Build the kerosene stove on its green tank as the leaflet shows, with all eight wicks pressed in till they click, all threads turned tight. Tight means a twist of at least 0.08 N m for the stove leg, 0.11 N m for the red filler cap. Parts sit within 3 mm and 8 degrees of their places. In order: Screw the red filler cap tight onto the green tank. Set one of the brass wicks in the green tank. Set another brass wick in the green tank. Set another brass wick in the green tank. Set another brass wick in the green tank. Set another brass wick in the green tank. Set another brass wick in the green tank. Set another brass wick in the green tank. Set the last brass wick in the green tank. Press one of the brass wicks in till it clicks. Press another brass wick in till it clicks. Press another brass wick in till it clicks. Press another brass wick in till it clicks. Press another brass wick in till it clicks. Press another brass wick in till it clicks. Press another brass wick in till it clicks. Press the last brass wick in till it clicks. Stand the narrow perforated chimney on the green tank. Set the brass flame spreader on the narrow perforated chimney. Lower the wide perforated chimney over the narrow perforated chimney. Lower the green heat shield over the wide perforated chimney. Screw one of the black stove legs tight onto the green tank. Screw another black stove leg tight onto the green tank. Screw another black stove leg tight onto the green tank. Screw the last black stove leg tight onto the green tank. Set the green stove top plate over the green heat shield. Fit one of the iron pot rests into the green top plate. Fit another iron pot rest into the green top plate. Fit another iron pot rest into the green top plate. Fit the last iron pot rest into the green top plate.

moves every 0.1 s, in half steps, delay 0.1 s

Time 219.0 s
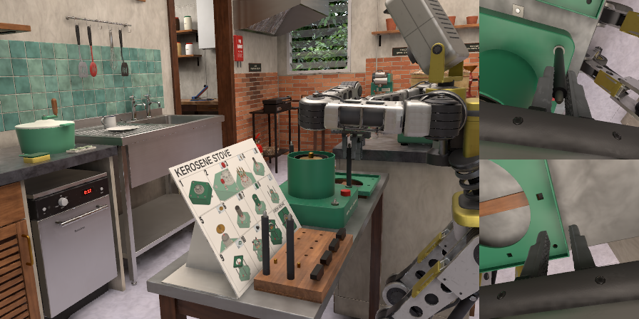C512 R616586658500600500545500589026e687524669 L588569584500600500591500459015e549525524

L500500500500392500500
L500498500500392500500
L500500500500390500500
L500500500500390500500
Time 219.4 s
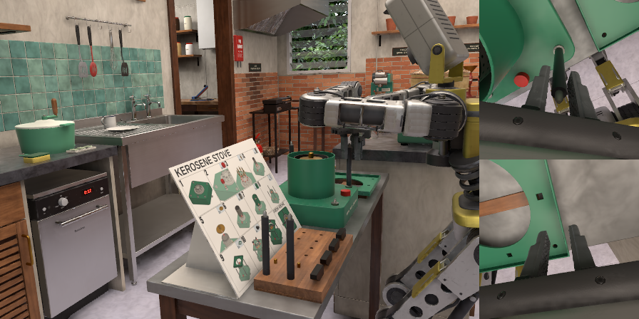C512 R616586658500600500545500589026e687525669 L588569584500600500591500542024e549523523

L500500500500390500500
L500500500500390500500e501484498
L500500500500390500500
L500500500500390500500
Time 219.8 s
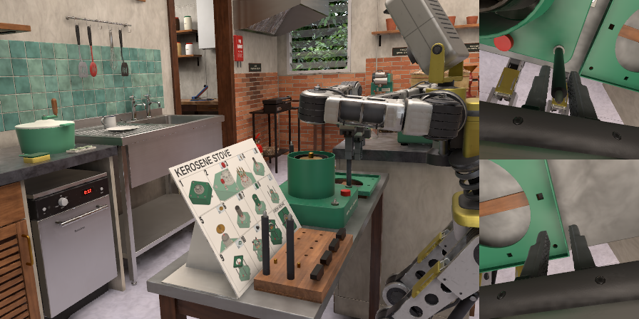C512 R616586658500600500545500589026e687524669 L588569584500600500529500596024e549521523

L500500500500390500500
L500500500500390500500e503484499
L500500500500390500500
L500500500498392499500
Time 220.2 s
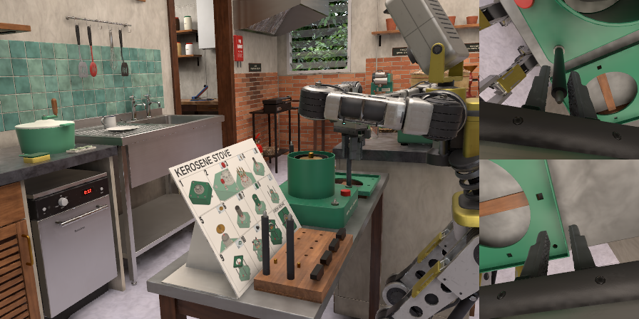C512 R616586658500600500545500589026e687524669 L588569584500600500457500590024e549518523

L500500500498392499500
L500500500500390500500e501482496
L500500500500390500500
L500500500500390500500
